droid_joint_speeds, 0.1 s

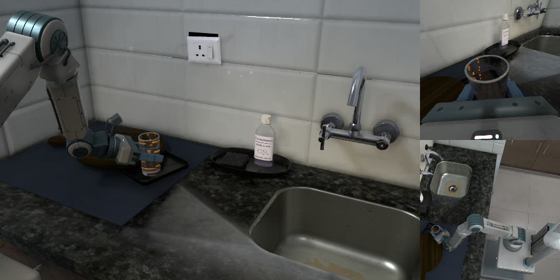R joints -5 52 13 108 -121 66 -25, 691 -4 67, 74 -58 -34, -62 -79 0, 61. Torso joints 553. Camera -164 -659 575, 80 44 -40, 48 -88 -1

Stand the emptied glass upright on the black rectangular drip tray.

[0.00, 0.01, 0.00, -0.01, 0.01, 0.00, -0.01, 0.16, 0.000]
